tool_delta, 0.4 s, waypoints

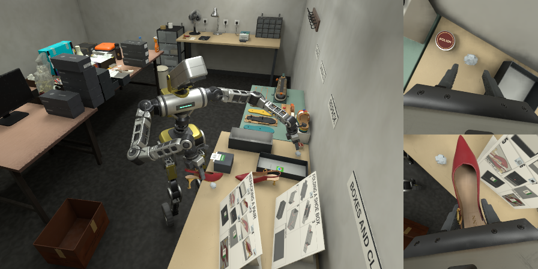R -26 912 882, 26 96 -15, 68 -29 -67, 48. L 630 1055 1297, 37 93 -1, -2 0 -100, 56. Base. Camera 1141, -1 59 81, 100 1 0

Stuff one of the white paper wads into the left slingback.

R500500499500500500490 L500501575501500500500 B500500500
